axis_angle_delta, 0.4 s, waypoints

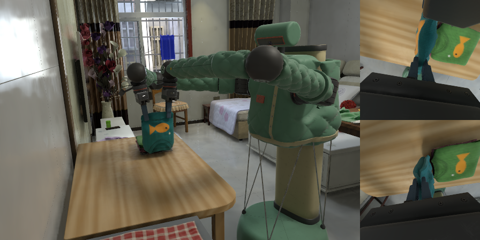R 780 -156 202, -10 9 -99, -26 -96 -6, 8. L 679 -130 202, 14 3 -99, -25 -97 -6, 10. Camera 1297 998 493, -50 -83 -24, -85 53 -5

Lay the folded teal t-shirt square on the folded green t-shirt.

right position: -3.6 -14.0 -6.5; rotation: 0.97 -0.25 -0.05 20.1; gripper: 0.4
left position: -3.7 -13.9 -6.5; rotation: 0.96 -0.26 0.05 20.1; gripper: 0.6
